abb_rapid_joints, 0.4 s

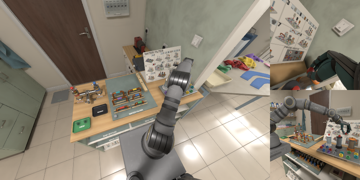R joints 40 45 -14 66 9 21 2, 491 -487 1019, 11 -16 -98, 58 -79 20, 12, tips 13 24 105, 18 50 105, 3 48 105. Torso joints 579. Base. Head -19 51. Camera 12 133 1546, 60 -20 -78, -32 -95 0
MoveAbsJ [39.8,45.3,-14.0,66.5,9.0,21.2,1.7], vmax, fine, tool0;
g_MoveTo 12.3;
Set_thumb [12.7,23.9,104.7];
Set_index [17.7,49.7,105.5];
Set_middle [3.5,48.1,104.7];
Set_torso [579.0];
Set_base [0.0,0.0,0.0];
Set_head [-18.9,51.0];

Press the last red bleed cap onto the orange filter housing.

MoveAbsJ [44.4,54.2,-16.5,52.1,10.0,26.9,4.9], vmax, fine, tool0;
g_MoveTo 0.0;
Set_thumb [13.5,31.2,103.1];
Set_index [17.3,44.8,104.0];
Set_middle [3.8,46.0,104.5];
